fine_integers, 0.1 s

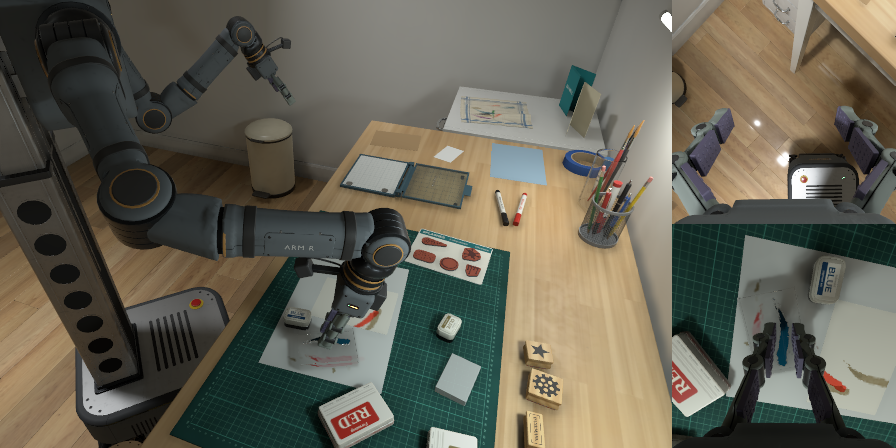R 330 -581 40, -29 18 -94, 52 86 0, 16. L 548 217 130, 50 0 -87, 0 -100 0, 106. Camera 131 -1028 646, 34 72 -61, 91 -42 1
32954,-58146,4043,-7540,-26985,-1331,1561,54850,21681,13007,30327,11,8151,10598

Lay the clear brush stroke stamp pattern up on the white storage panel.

32948,-58139,4015,-7542,-26989,-1340,1062,54842,21690,13008,30329,10,8152,10600
